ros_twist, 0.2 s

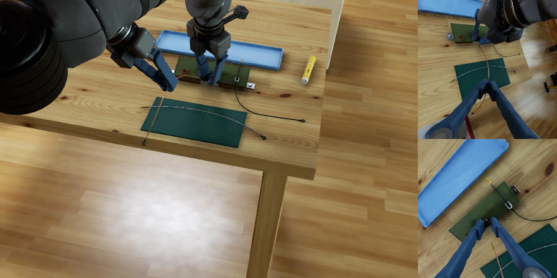R 630 -431 833, 31 -3 -95, -58 -80 -17, 15. L 462 -360 912, 29 -52 -81, -49 -80 34, 0. Camera -504 -520 1582, 76 5 -64, 11 -99 5

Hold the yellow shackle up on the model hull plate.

right_twist: {linear: {x: 0.015, y: -0.011, z: 0.003}, angular: {x: 0.00, y: 0.00, z: 0.00}}
right_gripper: {position: 0.014}
left_twist: {linear: {x: -0.001, y: -0.001, z: 0.000}, angular: {x: 0.00, y: 0.00, z: 0.00}}
left_gripper: {position: 0.000}
